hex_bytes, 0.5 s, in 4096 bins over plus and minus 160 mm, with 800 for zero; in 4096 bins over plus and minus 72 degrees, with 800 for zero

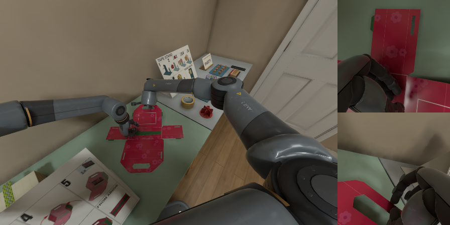R -120 528 577, 1 98 19, -4 -19 98, 0, tips 18 38 105, 25 62 109, 6 45 64, -14 42 57. L -194 537 396, 49 71 50, 50 -70 51, 12, tips 17 -32 123, 25 -61 124, 6 -60 124, -13 -40 67. Base. Head -16 46. Camera 564, 0 72 70, 100 0 0

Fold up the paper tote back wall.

7F57F36CB72F801802FFF80280E8027FF7F47FD800800800800800800800800800800800800C528008008008008008008007F37FE800800800800800800800800
